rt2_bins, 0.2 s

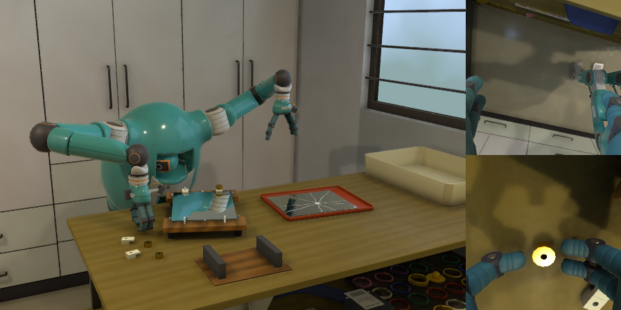R 465 -317 8, 0 0 -100, 100 -9 0, 34, tips 0 -26 129, 12 25 131, -12 25 131. L 270 450 170, -1 0 -100, 0 -100 0, 126, tips 0 75 145, 12 -74 147, -12 -74 147. Base. Camera 1829 -1001 640, -77 59 -26, 61 79 0

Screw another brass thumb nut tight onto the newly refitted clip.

0 128 128 124 127 128 128 186 128 128 128 128 128 128 128 128 128 128 128 128 128 128 128 0 128 128 128 128 128 128 128 128 128 128 128 128
